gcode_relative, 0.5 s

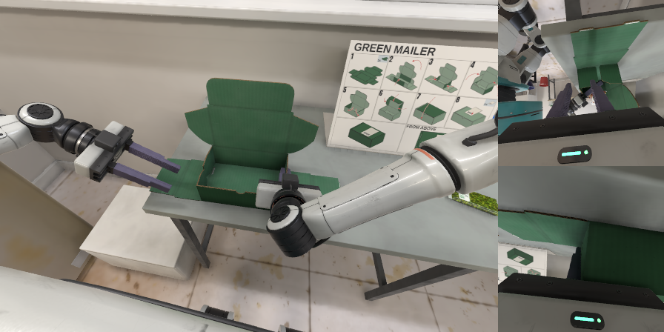R 502 -10 24, 85 5 -52, -6 100 0, 3. L 389 261 79, 5 -85 -53, 100 7 -1, 46. Base. Head 12 50. Camera 145 16 465, 63 13 -76, 21 -98 0

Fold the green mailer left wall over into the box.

T1 G91 G1 X0.0 Y0.0 Z0.0 A0.0 B0.0 C0.0 S0.2
T2 G91 G1 X44.7 Y106.4 Z16.5 A11.6 B0.6 C0.3 S46.5
